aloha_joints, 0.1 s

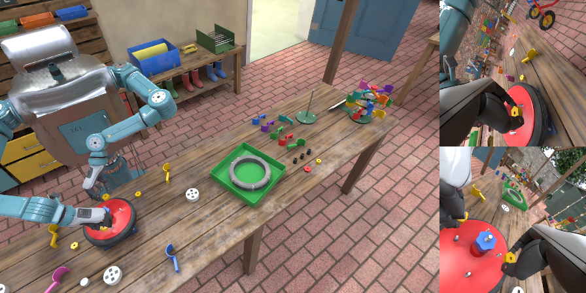R joints 84 33 -75 81 92 -60 -29, 579 -99 138, 0 -1 -100, 33 94 -1, 11, tips 15 29 124, 15 66 125, 7 45 64. L joints 99 15 -104 115 43 -60 41, 447 -57 134, 32 14 -94, -37 93 1, 11, tips 15 -30 124, 15 -66 125, 7 -45 63. Torso joints 242. Base. Camera 1161 55 946, -59 37 -72, 57 82 -4
[1.728, 0.257, -1.810, 2.005, 0.747, -1.049, 0.719, 0.11, 0.015, -0.030, 0.124, 0.015, -0.066, 0.125, 0.007, -0.045, 0.063, 1.458, 0.574, -1.316, 1.411, 1.601, -1.043, -0.504, 0.12, 0.015, 0.029, 0.124, 0.015, 0.066, 0.125, 0.007, 0.045, 0.064, 0.242, 0.000, 0.000, 0.000]

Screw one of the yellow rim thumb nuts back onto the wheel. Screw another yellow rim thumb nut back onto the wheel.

[1.752, 0.242, -1.822, 1.913, 0.844, -0.896, 0.531, 0.00, 0.017, -0.043, 0.120, 0.017, -0.053, 0.121, 0.007, -0.044, 0.063, 1.471, 0.530, -1.326, 1.364, 1.676, -1.078, -0.628, 0.00, 0.015, 0.036, 0.123, 0.016, 0.060, 0.124, 0.007, 0.045, 0.064, 0.242, 0.000, 0.000, 0.000]
